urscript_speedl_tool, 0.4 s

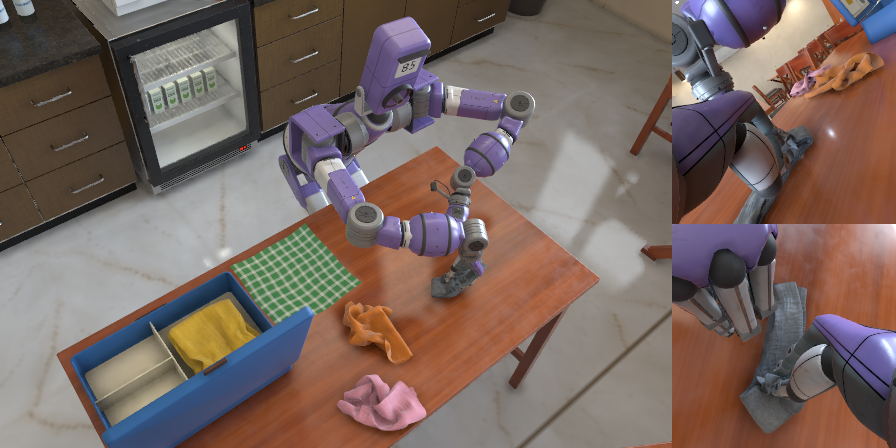R 386 1453 1013, -51 85 -16, 81 53 25, 1, tips 15 35 126, 22 52 126, 4 51 126, -13 48 122. L 375 1428 1100, -9 89 -45, 17 46 87, 0, tips 21 -44 80, 17 -48 125, 6 -43 74, -10 -40 66. Base. Camera 1486, 3 77 64, 100 -3 0

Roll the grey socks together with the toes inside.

speedl(in_tool([0.002, 0.010, -0.004, -0.51, -0.03, -0.03]), a=5) # right
rq_move(160) # right
set_thumb([-0.003, -0.058, 0.005]) # right
set_index([0.000, 0.062, 0.003]) # right
set_middle([0.000, 0.051, 0.002]) # right
set_ring([0.002, 0.035, -0.003]) # right
speedl(in_tool([0.000, 0.000, 0.000, 0.00, 0.00, 0.00]), a=5) # left
rq_move(255) # left
set_thumb([0.000, 0.000, 0.000]) # left
set_index([0.000, 0.000, 0.000]) # left
set_middle([0.000, 0.000, 0.000]) # left
set_ring([0.000, 0.000, 0.000]) # left
set_base([0.000, 0.000, 0.000])
